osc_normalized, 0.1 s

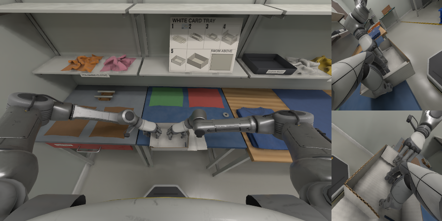R 470 -73 18, 0 0 -100, 0 100 0, 60, tips 13 14 133, 25 92 135, 6 87 134, -11 89 132. L 466 83 42, 1 -10 -100, 0 100 -10, 30, tips 15 -29 133, 24 -75 135, 7 -76 135, -11 -73 132. Base. Head 0 50. Camera 130 1 710, 64 0 -77, 0 -100 0

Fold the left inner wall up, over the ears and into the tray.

[0.000, 0.000, 0.000, 0.000, 0.000, 0.000, 0.14, 0.000, 0.000, 0.000, 0.000, 0.000, 0.000, 0.000, 0.000, 0.000, 0.000, 0.000, 0.000, -0.001, 0.011, -0.006, 0.014, 0.002, 0.002, 0.77, 0.001, -0.012, 0.000, 0.001, 0.011, 0.000, 0.000, 0.007, 0.000, 0.000, 0.000, 0.000, 0.000, 0.000, 0.000, 0.000, 0.000]
